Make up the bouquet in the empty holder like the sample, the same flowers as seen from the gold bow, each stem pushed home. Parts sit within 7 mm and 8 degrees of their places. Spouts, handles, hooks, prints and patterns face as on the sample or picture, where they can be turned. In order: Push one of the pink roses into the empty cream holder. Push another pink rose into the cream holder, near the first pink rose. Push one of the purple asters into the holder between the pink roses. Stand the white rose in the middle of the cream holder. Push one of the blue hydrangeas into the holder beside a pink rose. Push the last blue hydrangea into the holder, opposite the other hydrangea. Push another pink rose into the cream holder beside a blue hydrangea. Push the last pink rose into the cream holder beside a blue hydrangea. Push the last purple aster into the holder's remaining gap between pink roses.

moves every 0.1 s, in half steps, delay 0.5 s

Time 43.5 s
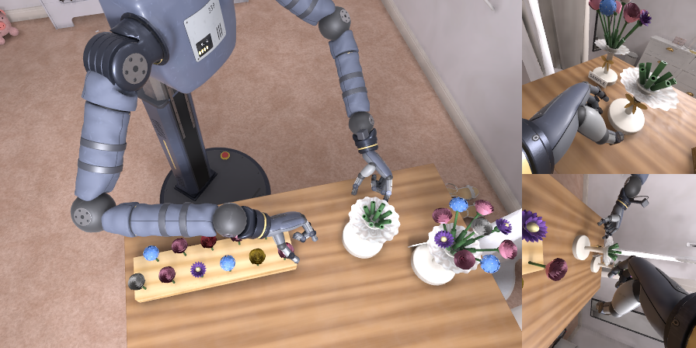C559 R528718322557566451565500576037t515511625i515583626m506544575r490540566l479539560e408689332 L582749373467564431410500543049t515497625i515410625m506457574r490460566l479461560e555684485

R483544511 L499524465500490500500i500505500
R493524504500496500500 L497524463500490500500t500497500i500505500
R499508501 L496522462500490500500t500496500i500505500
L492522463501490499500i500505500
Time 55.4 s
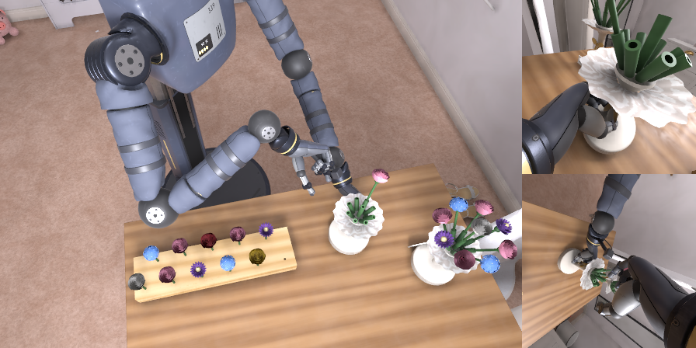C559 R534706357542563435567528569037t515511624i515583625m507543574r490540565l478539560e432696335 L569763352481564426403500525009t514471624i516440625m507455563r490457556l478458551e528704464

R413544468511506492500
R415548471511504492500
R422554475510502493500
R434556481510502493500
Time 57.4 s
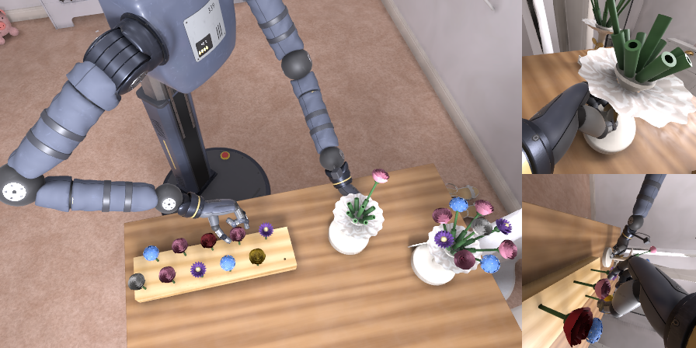C559 R485742340547570446575500566028t515516624i515577625m507543574r490540566l478539560e375671339 L569763352481564426403500525009t514471624i516440625m507455563r490457556l478458551e528704464

R499458501t501506500i501494499m500500498r500500498l501501498
R500430500t501509499i501491498m500500497r500500497
R504410499501500501500m500500497l501500497
R523404500504502504500t501511498i501490498m500500497r500500497l501500497
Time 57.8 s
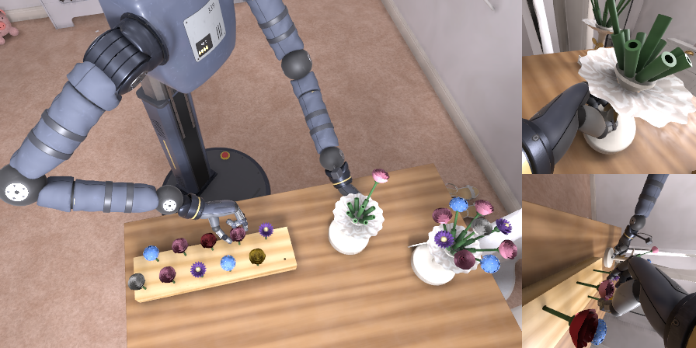C559 R485742340547570446575500566024t515518624i515572626m507543574r490540566l478539560e375671339 L569763352481564426403500525009t514471624i516440625m507455563r490457556l478458551e528704464

R542408500506504509500m500500497r500500497
R548424498503504509500t500510498m500500497r500500497l500500498e551474455
R545444498501504507500m500500497r500500497l500500498e534518480
R544452499503504506500e531550495 Li504519492
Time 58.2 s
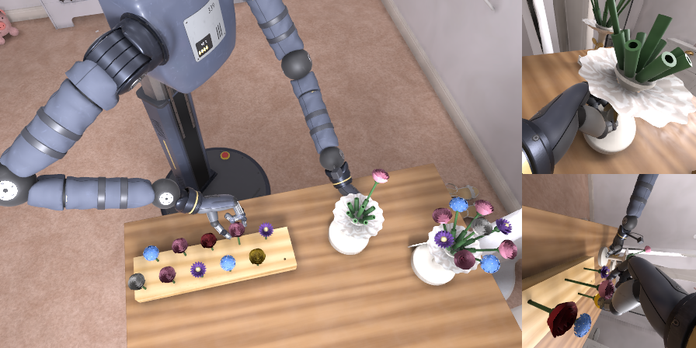C559 R485728340546571447575500566022t515520624i516570625m507543572r490540564l479539558e375660333 L569763352481564426403500525009t514471624i516440625m507455563r490457556l478458551e528704464

R551450498504504507500m500500497r499500497l500501498e544576499
R562446498506502509500e568588498 L500496500t503485496i502517494
R571440498506502509500 Lt502493498i499510497m500499499
R581436496506504509500t501508499m500501498r500501499l500501498 Lt502494498i499508497
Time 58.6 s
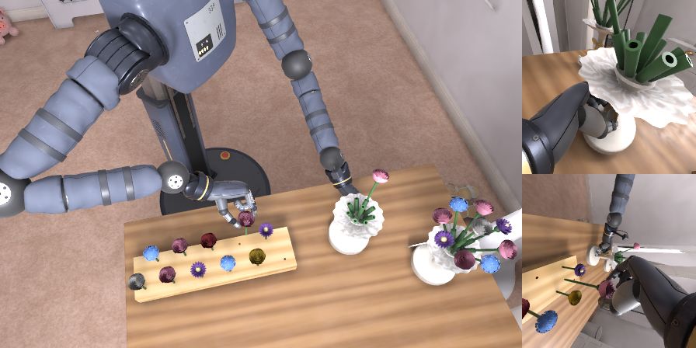C559 R495712340540575448577503564020t515521624i516569625m507543568r491540560l479539555e384654324 L569763352481564426403500525009t514471624i516440625m507455563r490457556l478458551e528704464

R586434496504504510500 Lt503492498i501510497
R592436496504504510500 Lt504489497i502512496
R595442497504506510500m500501499r500502499 Lt504486496i502514495
R598450497504506510500 Lt504484496i503515494
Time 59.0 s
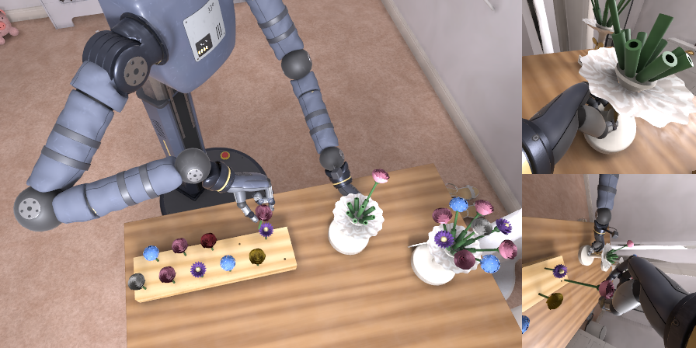C559 R507700339534579450578506562019t515522624i516569625m507543565r490540558l479540553e399671323 L569763352481564426403500525010t514472624i516439625m507455563r490457556l478458551e528704463

R600456497506504509500 Lt504482495i503517493
R603466497506504509500 Lt504481495i503519493
R605478495504506510500 Lt504481494
R608492495504506510500 Li503518493
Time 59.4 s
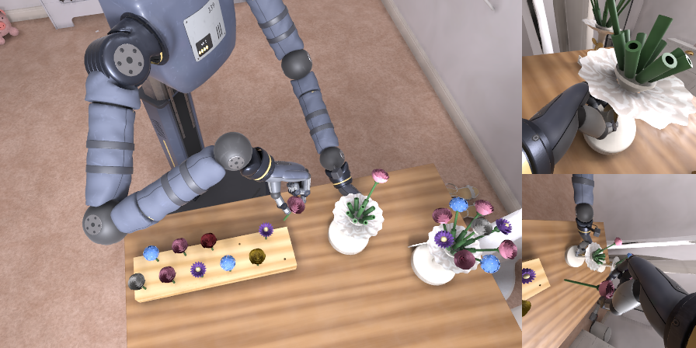C559 R527688338526584452579510560020t515522624i516569625m507544563r490541557l478541551e431678321 L569763352481564426403500525010t514472624i516440625m507454562r490457556l478458551e528704463

R608502495506504509500
R606512494506504509500
R605522495506504509500
R602530495506506509500
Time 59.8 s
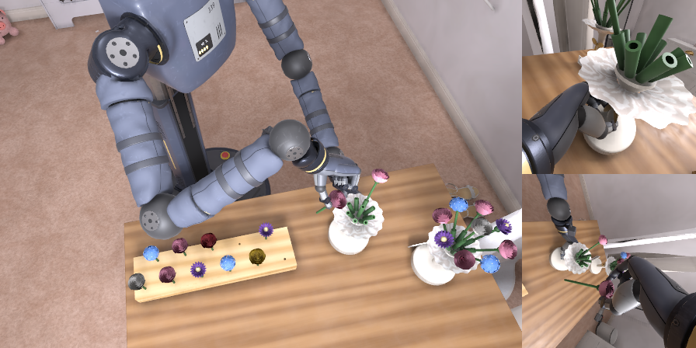C559 R550681338517588455580514558020t515522624i516569625m507545563r490543556l478541551e459673325 L570763352481564426403500525010t514472624i516440625m507454562r490457556l478458551e528704463

R595538497503506509500
R579548501501504507500t502508499l500501500
R558556508503504506500
R525554509503502503500
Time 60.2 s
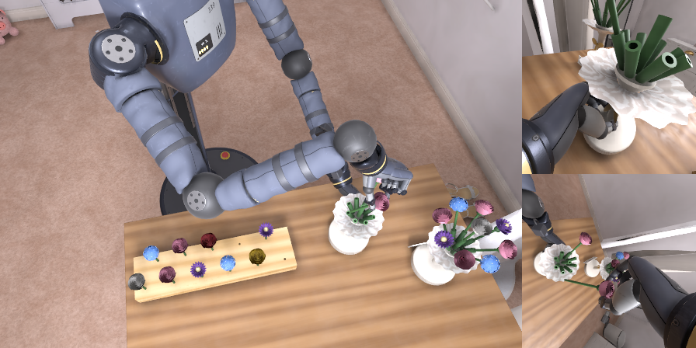C559 R573683337508591459581519556020t515522624i516569625m507545563r490543556l478541551e480665334 L570763352481564426403500525010t514472624i516440625m507454562r490457556l478458551e528704463

R499542507
R490524501501502499500
hold
hold
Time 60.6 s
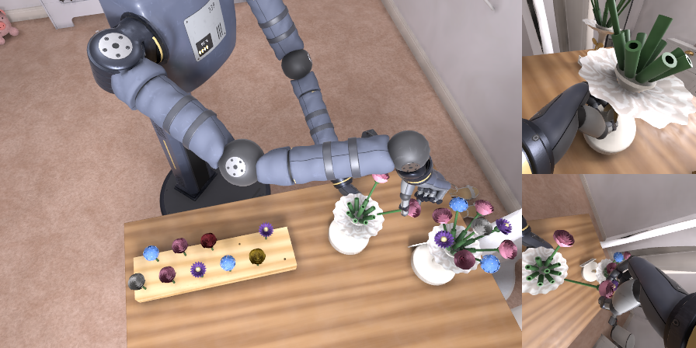C559 R590693338499592461581523554020t515522624i516569625m507545563r490543556l478542551e496656348 L570763352481564426403500525010t514472624i516440625m507454562r490457556l478458551e528704463

hold
R497504500
R494506497
R493508499
